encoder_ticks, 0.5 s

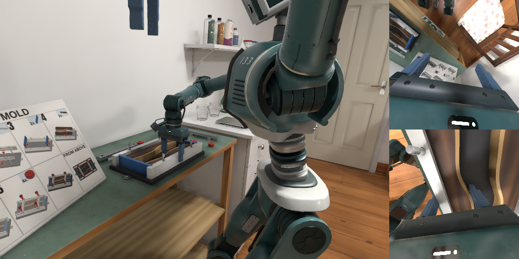R joints 63 54 -86 126 -113 85 13, 334 -187 880, 0 1 -100, 87 -50 0, 68. L joints -11 136 47 101 -38 103 -138, 331 252 1308, 0 0 -100, 0 100 0, 110. Torso joints 431. Base. Camera 223 721 1262, 3 -96 -28, -100 -4 4
2770,2662,1074,3487,767,3016,2192,68,1924,3595,2581,3195,1611,3222,473,110,431,0,0,2048

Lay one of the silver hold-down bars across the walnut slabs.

2770,2662,1075,3487,767,3016,2192,81,1923,3595,2581,3195,1611,3222,473,110,431,0,0,2048
